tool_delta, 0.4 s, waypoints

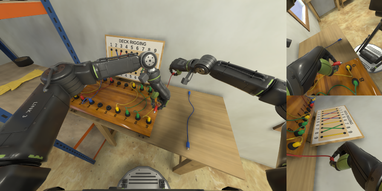R 198 346 536, 9 85 52, -73 -29 61, 3, tips 16 35 124, 16 60 126, 6 45 63, -10 43 56, -22 42 51. L 64 378 286, -23 96 -14, -94 -18 30, 3, tips 16 -35 123, 16 -60 125, 7 -45 63, -10 -42 56, -22 -42 51. Base. Head 0 46. Camera 526, 0 72 69, 100 0 0

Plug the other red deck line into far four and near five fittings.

R511492494503521528497t501512496i502489496m500500500r500500500l500500500 L505531497497479483497t501491498i501509497m500500501r500499499l501501501 B500500500
